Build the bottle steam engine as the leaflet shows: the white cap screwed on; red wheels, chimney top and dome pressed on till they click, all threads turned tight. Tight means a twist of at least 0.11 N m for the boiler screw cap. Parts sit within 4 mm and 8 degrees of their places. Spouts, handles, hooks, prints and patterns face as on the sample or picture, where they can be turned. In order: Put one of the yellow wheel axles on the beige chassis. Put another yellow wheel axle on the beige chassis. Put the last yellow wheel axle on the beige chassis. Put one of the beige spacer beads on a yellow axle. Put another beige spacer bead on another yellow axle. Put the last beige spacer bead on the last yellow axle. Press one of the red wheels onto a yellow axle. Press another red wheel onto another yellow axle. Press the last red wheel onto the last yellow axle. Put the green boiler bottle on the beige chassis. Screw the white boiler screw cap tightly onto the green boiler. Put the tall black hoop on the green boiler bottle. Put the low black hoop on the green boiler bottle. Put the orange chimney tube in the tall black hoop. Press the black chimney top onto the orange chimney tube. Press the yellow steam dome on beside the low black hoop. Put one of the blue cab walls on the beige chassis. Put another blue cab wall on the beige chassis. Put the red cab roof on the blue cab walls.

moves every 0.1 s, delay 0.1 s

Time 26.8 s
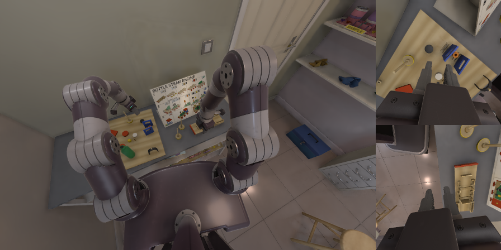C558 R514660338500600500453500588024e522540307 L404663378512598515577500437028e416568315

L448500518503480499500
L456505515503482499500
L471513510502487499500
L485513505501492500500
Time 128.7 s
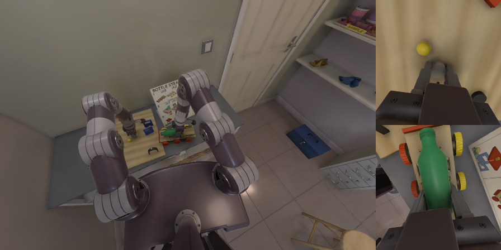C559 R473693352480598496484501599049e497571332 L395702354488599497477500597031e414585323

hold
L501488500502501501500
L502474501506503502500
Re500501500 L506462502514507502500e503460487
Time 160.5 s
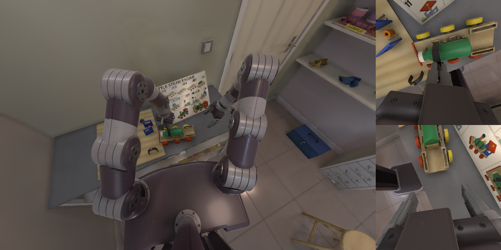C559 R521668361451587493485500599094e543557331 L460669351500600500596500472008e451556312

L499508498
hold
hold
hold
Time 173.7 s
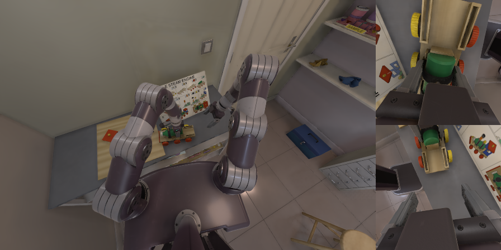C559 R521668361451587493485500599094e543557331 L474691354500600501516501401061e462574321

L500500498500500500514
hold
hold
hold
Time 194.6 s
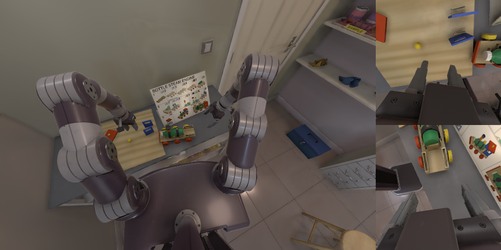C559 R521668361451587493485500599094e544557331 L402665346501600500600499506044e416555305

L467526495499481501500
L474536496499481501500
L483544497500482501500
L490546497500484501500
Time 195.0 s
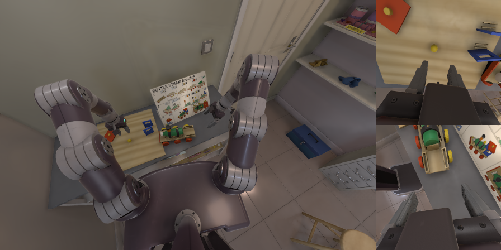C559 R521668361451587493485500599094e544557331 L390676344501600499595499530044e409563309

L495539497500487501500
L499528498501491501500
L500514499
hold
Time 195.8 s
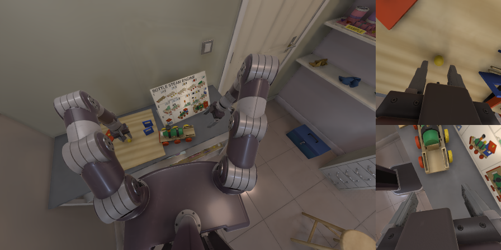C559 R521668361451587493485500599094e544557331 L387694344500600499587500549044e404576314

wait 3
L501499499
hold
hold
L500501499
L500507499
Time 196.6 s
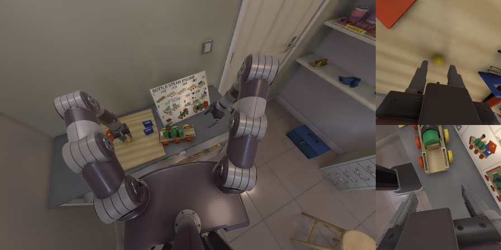C559 R521668361451587493485500599094e544557331 L387694344500600499587500550044e404576314

L500513499
L500515500
L500515500
L500514499
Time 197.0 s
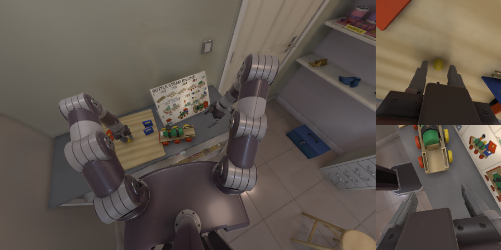C559 R521668361451587493485500599094e544557331 L387699344500600499587500550044e403580315

L500512498501501501500
L501507498
L501501499500500500500
hold
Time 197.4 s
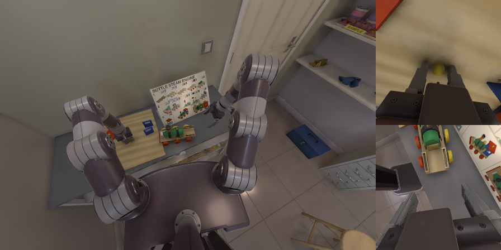C558 R521668361451587493485500599094e544557331 L387704344500600500587500549044e402585317

L500500500500500500460
L500500500500500500460
L500500500500500500460
L499500499500500500490
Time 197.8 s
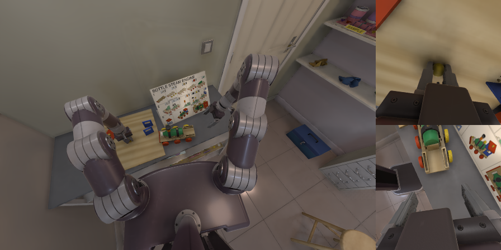C559 R521668361451587493485500599094e544557331 L387704344500600499587500549024e402585317

L499500499500500500490
L500500499500500500490
hold
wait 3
L500486499500501500500
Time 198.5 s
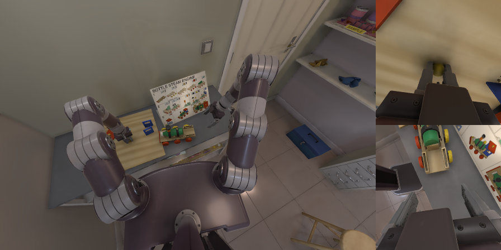C559 R521668361451587493485500599094e544557331 L387704344500600499587500549024e402585317

L500471499500503500500
L501457500500506500500
L502449500500509500500
L503445500500511500500
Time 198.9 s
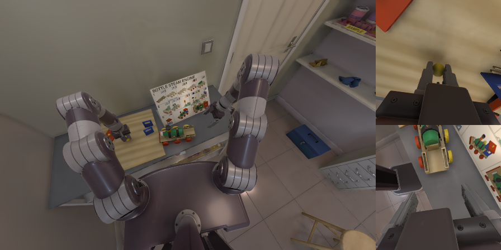C559 R521668361451587492485500599094e544557331 L387693344500600500590500545024e404576314

L505445500500512500500
L507446501499512500500
L510446501499513499500
L515448501499514499500
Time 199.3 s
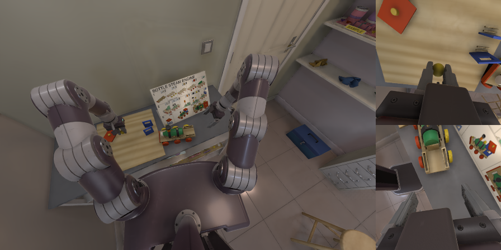C559 R521668361451587492485500599094e544557331 L389669344499600500596501529024e410558306

L522450503500514500500
L533461504500514500500
L543473505499515499500
L550486505499515499500
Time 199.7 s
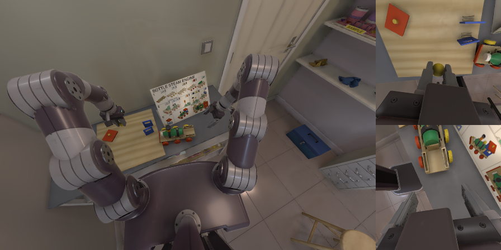C558 R521668361451587493485500599094e544557331 L402648346499600500600501505024e423545297

L553496506500515499500
L555499506500515499500
L555500506500515499500
L555500505500515499500
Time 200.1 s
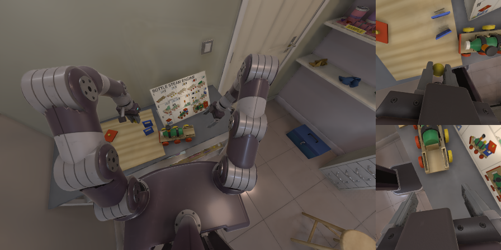C559 R521668361451587492485500599094e543557331 L425646348499600500598501483024e434543297

L555500505501515499500
L555500505501515499500
L555500506500514499500
L554504506500514499500
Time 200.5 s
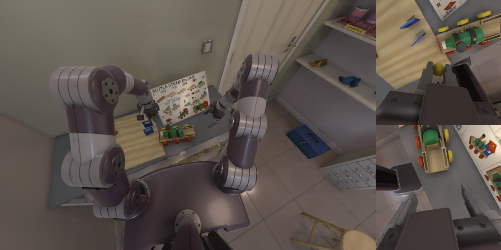C559 R521668361451587493485500599094e543557331 L448646351499600500592501461024e445544299

L552510505500514499500
L544524504500513499500
L534537503500512499500
L522547501501512499500
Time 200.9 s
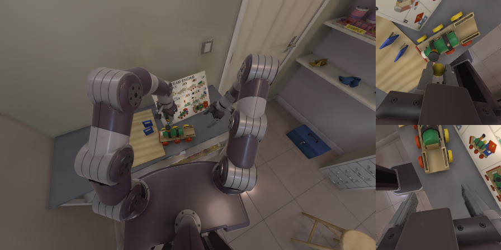C558 R521668361451587493485500599094e543557331 L469653353499600500583501444024e455552305

L513550500501511499500
L506542499501508499500
L502531498501506499500
L500516498
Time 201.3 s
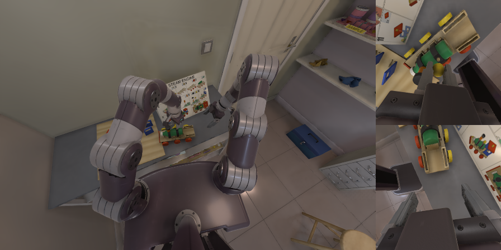C559 R521668361451587493485500599094e543557331 L474671353499600500575501434024e459561311

hold
L499500498
hold
hold
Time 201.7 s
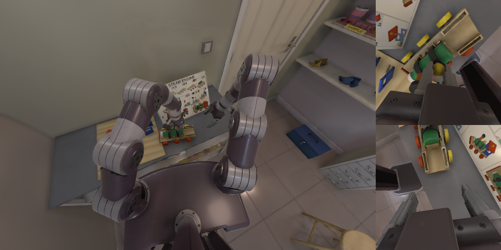C559 R521668361451587493485500599094e543557331 L474675353500600501573501432024e460564313

hold
L499499499
L498499499
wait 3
L499500499
L499502499
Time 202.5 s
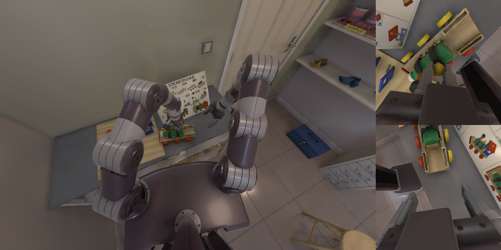C559 R521668361451587493485500599094e543557331 L474676353500600501573501432024e460564313

L499504499
L499505499
L499505499
L499504499
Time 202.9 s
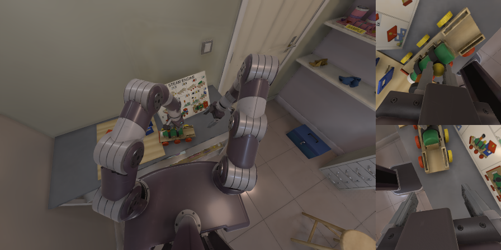C559 R521668361451587493485500599094e543557331 L474677354499600501573501432024e460565314

L499503499
L499504499
L499504498
L499504499
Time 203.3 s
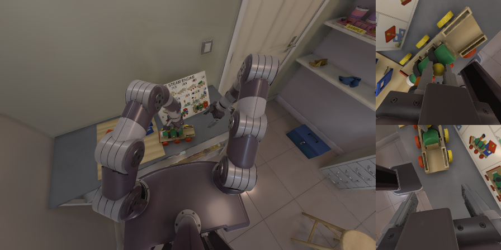C559 R521668361451587493485500599094e543557331 L473680354500600501573501432024e460567314

L500504499
L499506498
L499508498
L499510498499500500500
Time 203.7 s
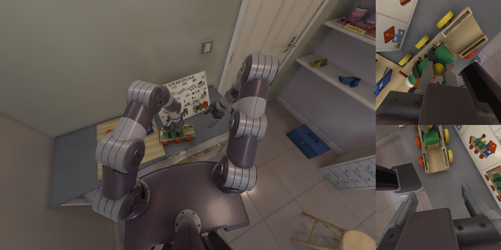C558 R521668361450587493485500599094e543557332 L474680354500600501573501432024e460567315

L498511498
hold
L499500499500500500500
hold
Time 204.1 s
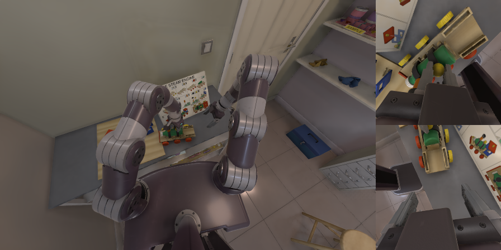C558 R521668361450587493485500599094e543557332 L474681355500600501573501431024e460568316

L499500499
hold
hold
hold
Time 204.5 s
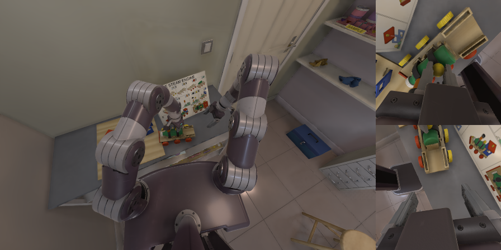C559 R521668361451587493485500599094e543557331 L474680354500600501573501431024e460567315

hold
L499500498499500500514
hold
L499500498500500500500
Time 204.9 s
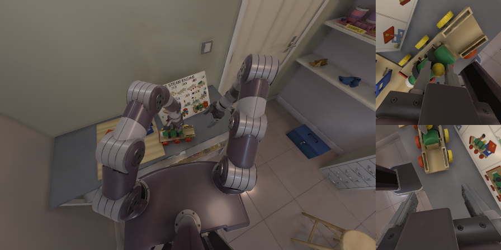C559 R521668361451587493485500599094e543557331 L474681354500600500573500431038e460567315

hold
L499491498
L499476499
L497466500500501500500
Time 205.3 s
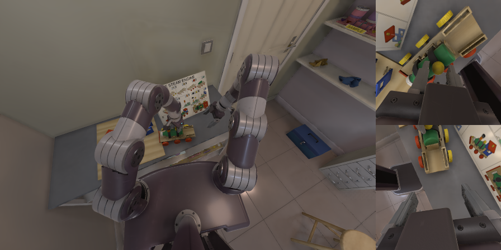C559 R521668361451587492485500599094e543557331 L473678353500600500573500431038e460566314

L494463500500502500500
L483465501500503500489
L467468502499505500500
L455477503499506500500
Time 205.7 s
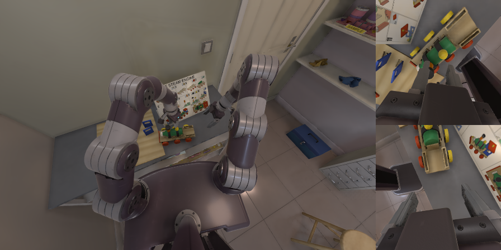C559 R521668361450587492485500599094e543557331 L468663354500600501570501429027e456556309

L448488503499506500500
L445496503500506500500
L444499504500507500500
L445504503500507500500
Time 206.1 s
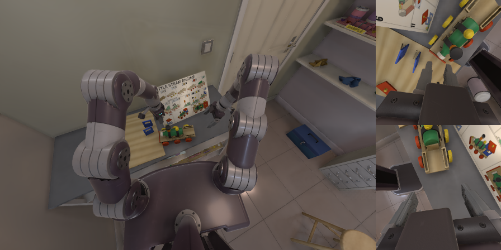C559 R521668361450587493485500599094e543557331 L446658356501600500563500422027e444552307

L446512503500506501500
L454524502500506501500
L466538501500506501500
L479542500500505501500
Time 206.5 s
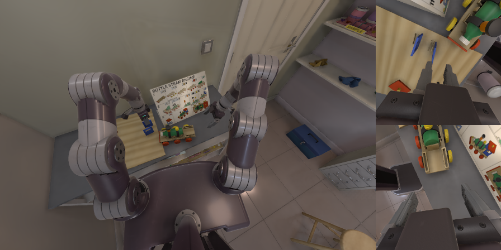C559 R521668361451587493485500599094e544557331 L424668358501600499554499416027e430560313

L491537499500503501500
L497525498501502500500
L500511498501501500500
hold
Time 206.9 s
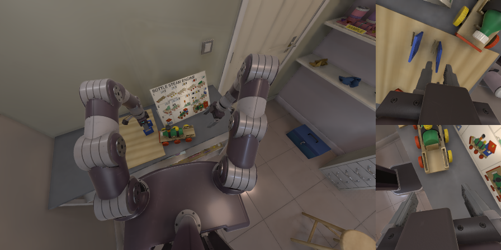C559 R521668361451587493485500599094e544557331 L421679358501600499551499414027e428567317

hold
hold
hold
L500507500
L501515501
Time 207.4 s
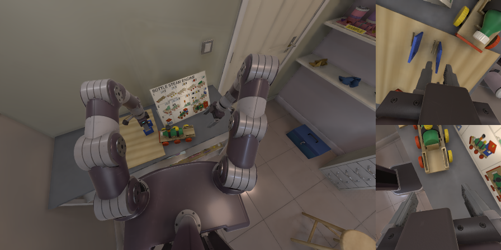C559 R521668361451587493485500599094e544557331 L421680358500600500551499414027e428568318

L501517500501500500500
L501516499
L500515499
L500513499
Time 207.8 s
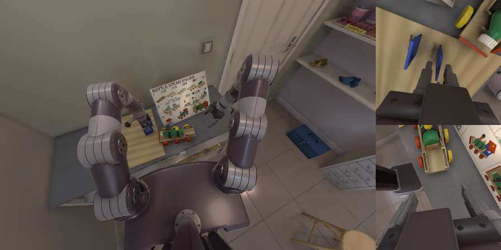C559 R521668361451587493485500599094e544557331 L422687359500600500551500414027e428572320

L500508499
L500502499
hold
L500499499500500500473
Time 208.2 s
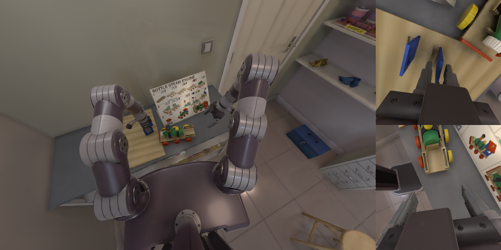C559 R521668361451587493485500599094e544557331 L422691359500600500551500414027e428575321

hold
hold
hold
hold
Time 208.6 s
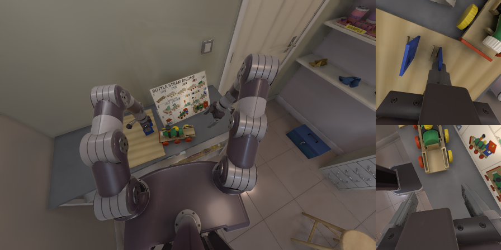C559 R521668361451587493485500599094e544557331 L422690359500600500551500414004e428575321

hold
L500485499
L500470499501501499500
L501458499500502498500
L503450499500503497500
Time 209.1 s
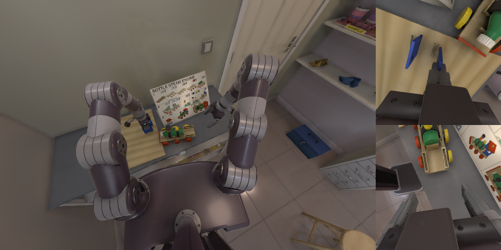C559 R521668361451587492485500599094e544557331 L422682359501600501550500414004e428570319

L505446500500504497500
L507445501500504497500
L512446501500505496500
L517449501500505495500
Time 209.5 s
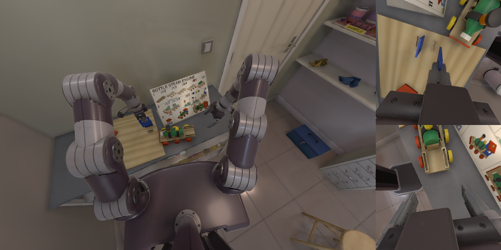C559 R521668361451587492485500599094e544557331 L425659359505600502545499411004e429556310

L526454502500505495500
L535462503501505496500
L545477504501505496500
L553490505501505495500
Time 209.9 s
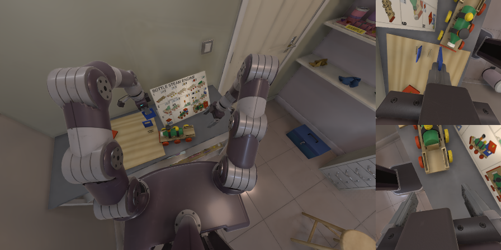C559 R521668361451587492485500599094e544557331 L438641360511599503538498408004e434547302

L555497506501506495500
L555499505502506495500
L555500505502505495500
L555502505502505495500
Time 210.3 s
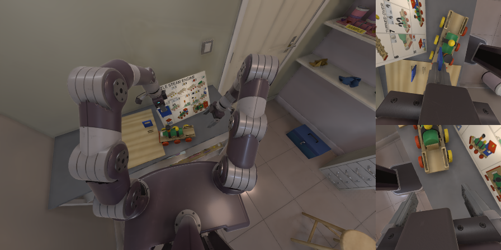C559 R521668361451587492485500599094e543557331 L461640363517598503530497405004e443547302

L551513504502505495500
L545525504502505495500
L534537503502504495500
L523546501502504495500
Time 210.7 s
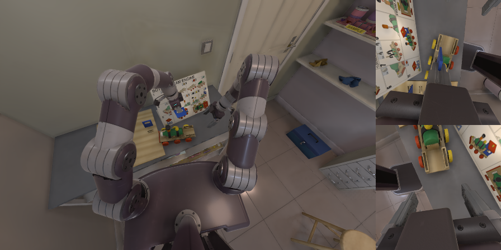C559 R521668361451587493485500599094e543557331 L484650365525597503522498402004e454555309

L514551499503504496500
L508552499503504497500
L503543499502503497500
L500531498
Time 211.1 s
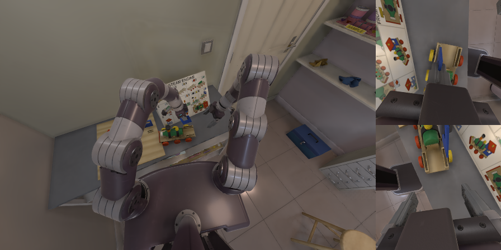C559 R521668361451587493485500599094e543557331 L488671365530595504516499401004e457567316

L499517498501500499500
hold
hold
hold
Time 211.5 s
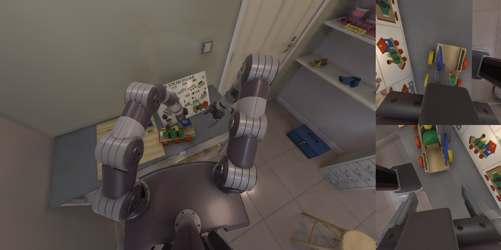C559 R521668361451587493485500599094e543557331 L488675365530595505516500401004e457570317

L500502499501500500500
L501504499
L501504499501500500500
L500503499
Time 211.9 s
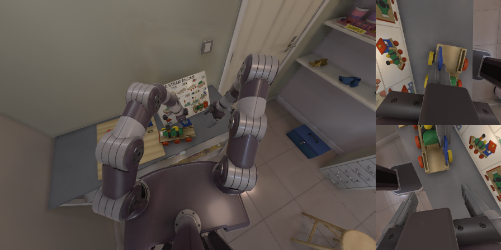C559 R521668361451587492485500599094e543557331 L489677365530595506516501401004e458571317

L499502499
L499503499
L498504499
L498505498
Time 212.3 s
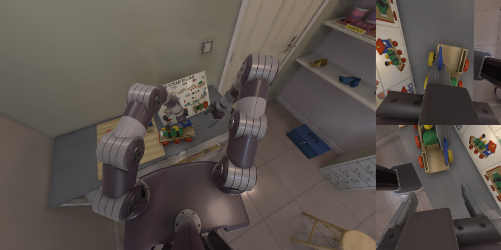C559 R521668361451587493485500599094e543557331 L489678366530595506516501401004e458572318

L500504499500499504500
L503503499499500508500
L505502500498500510500
L505502500498500511500
